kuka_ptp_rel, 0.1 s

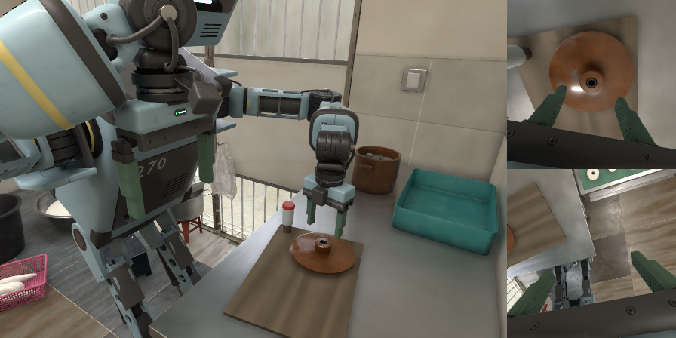R joints 131 49 -71 108 110 -115 65, 432 -250 346, 0 0 -100, 0 -100 0, 110. L joints 114 35 -92 103 87 -87 147, 496 147 101, 0 1 -100, 98 -19 0, 70. Torso joints 409. Base. Camera 734 -499 540, -53 75 -40, 82 58 1

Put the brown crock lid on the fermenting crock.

R: PTP_REL {A1 -0.01, A2 0.07, A3 0.02, A4 0.04, A5 0.01, A6 0.00, A7 -0.02}
L: PTP_REL {A1 -1.21, A2 0.23, A3 -0.37, A4 -0.19, A5 -1.15, A6 1.09, A7 -0.32}
